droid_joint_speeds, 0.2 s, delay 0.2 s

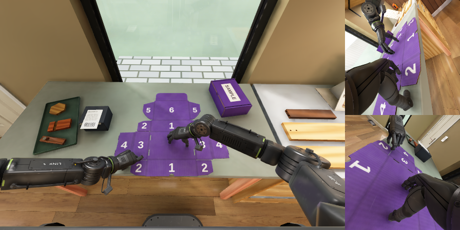R joints 42 32 -72 90 66 -46 -28, 457 -28 875, 0 0 -100, 26 97 0, 70, tips 13 -2 105, 18 81 105, 3 81 105, -10 81 102, -23 79 90. L joints 57 63 -115 116 -20 -22 64, 364 176 863, 25 -1 -97, -50 86 -14, 28, tips 13 -11 91, 13 -68 91, 5 -37 63, -8 -34 55, -18 -33 50. Torso joints 856. Base. Head 0 52. Camera 129 1 1519, 61 0 -79, 0 -100 0

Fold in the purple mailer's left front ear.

[0.00, -0.01, 0.00, -0.05, 0.09, 0.02, -0.13, 0.13, 0.000, 0.000, 0.000, 0.000, 0.000, 0.000, 0.000, 0.000, 0.000, 0.000, 0.000, 0.000, 0.000, 0.000, 0.000, 0.02, -0.11, -0.01, 0.00, 0.08, -0.09, -0.03, 0.64, 0.000, 0.000, 0.000, 0.000, 0.000, 0.000, 0.000, 0.000, 0.000, 0.000, 0.000, 0.000, 0.000, 0.000, 0.000, -0.002, 0.000, 0.000, 0.00, 0.00, 0.00]
